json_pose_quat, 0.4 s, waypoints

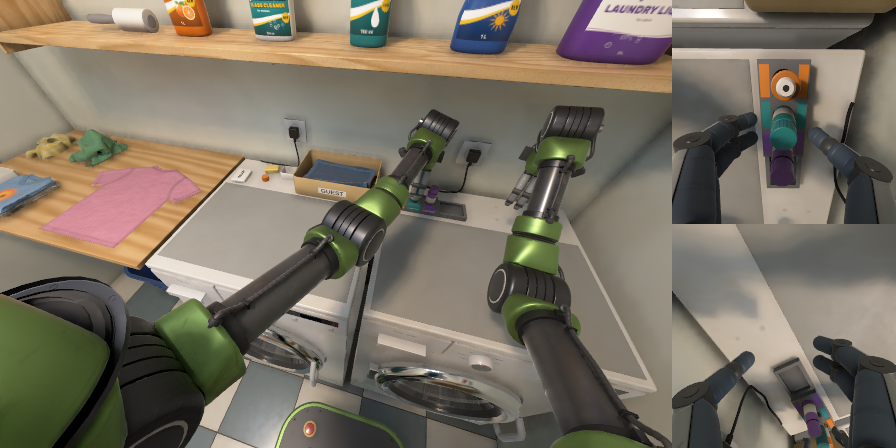R 758 -325 139, 0 0 -100, -92 38 0, 64, tips 0 -41 145, 12 40 146, -12 39 146. L 798 -66 85, 0 0 -100, 100 -8 0, 55, tips 0 36 145, 12 -37 146, -12 -36 146. Base. Camera 113 20 583, 66 19 -73, 27 -96 0
{"right": {"position": [0.758, -0.325, 0.139], "rotation": [0.001, 0.555, -0.832, 0.001], "gripper": 0.064, "thumb": [0.000, -0.041, 0.145], "index": [0.012, 0.040, 0.146], "middle": [-0.012, 0.039, 0.146]}, "left": {"position": [0.798, -0.066, 0.085], "rotation": [0.001, -0.735, -0.678, -0.003], "gripper": 0.055, "thumb": [0.000, 0.036, 0.145], "index": [0.012, -0.037, 0.146], "middle": [-0.012, -0.036, 0.146]}, "base": [0.000, 0.000, 0.000]}

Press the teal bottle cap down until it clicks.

{"right": {"position": [0.758, -0.325, 0.138], "index": [0.012, 0.039, 0.146], "middle": [-0.012, 0.040, 0.146]}, "left": {"position": [0.799, -0.066, 0.089], "gripper": 0.042, "thumb": [0.000, 0.028, 0.145], "index": [0.012, -0.028, 0.146], "middle": [-0.012, -0.028, 0.146]}}
